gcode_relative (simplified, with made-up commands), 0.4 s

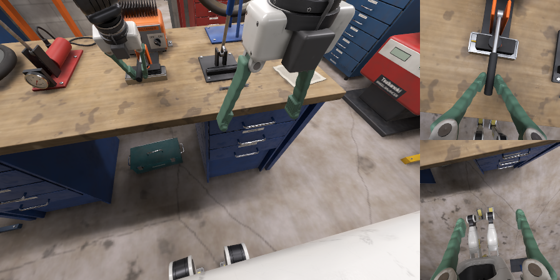R 407 -145 1043, 0 0 -100, 0 -100 0, 124. L 752 120 950, 36 0 -93, 0 -100 0, 19. Camera 234 -15 1254, 55 -12 -83, -21 -98 0

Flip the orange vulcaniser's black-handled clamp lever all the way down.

T1 G91 G1 X0.0 Y-0.1 Z0.0
T2 G91 G1 X0.6 Y-0.6 Z-14.5 A-0.3 B0.8 C-0.2 S0.3
